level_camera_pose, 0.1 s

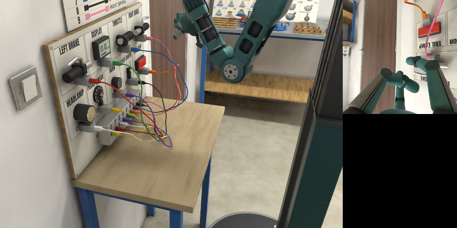R 28 334 1285, -47 49 74, -87 -42 -27, 37, tips 0 30 106, 22 13 152, -22 13 152. Base. Camera 1511, 0 50 87, 100 0 0
R507584571453549574413458473037t500500500i500500500m500500500 B500500500

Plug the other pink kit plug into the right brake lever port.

done
